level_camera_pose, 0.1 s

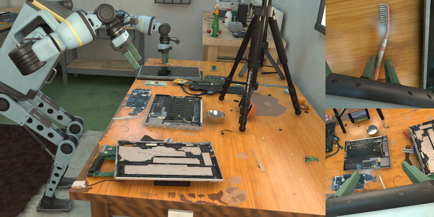R -90 341 1237, 57 82 0, 1 0 -100, 110. L 32 577 2101, 5 100 -3, -47 0 -88, 26. Base. Camera 597, 1 40 92, 100 -3 0
R478585559557582500501500400110 L508644775505600497453500412026 B500500500

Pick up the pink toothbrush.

L508646775505600498453501412026
